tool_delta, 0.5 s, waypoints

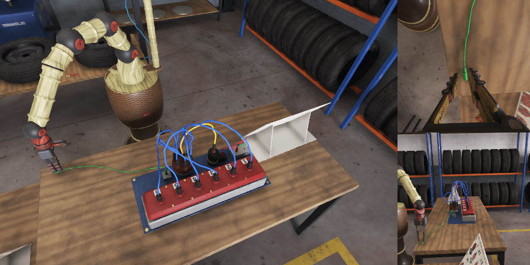R -725 1019 653, -10 100 -3, 34 0 -94, 26. Base. Camera 1059, 1 75 66, 100 -1 0

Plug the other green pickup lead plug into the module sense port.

R506503516498504494500 B500500500
